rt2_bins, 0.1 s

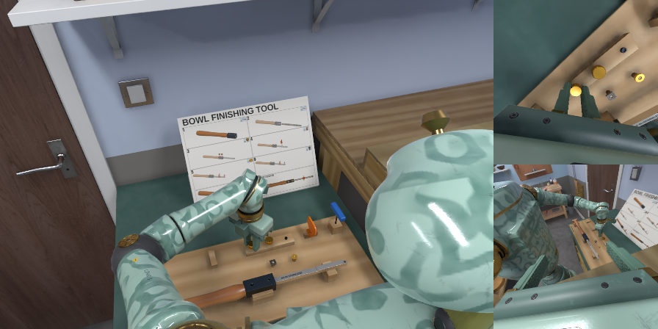R 310 -269 1268, 1 91 -40, 100 1 4, 110. L 495 165 906, 0 -1 -100, -67 -74 1, 20. Base. Camera -77 180 1664, 77 -2 -64, -5 -100 -3

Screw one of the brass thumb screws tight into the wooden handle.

0 128 128 128 128 128 128 0 128 128 133 128 128 128 255 128 128 128
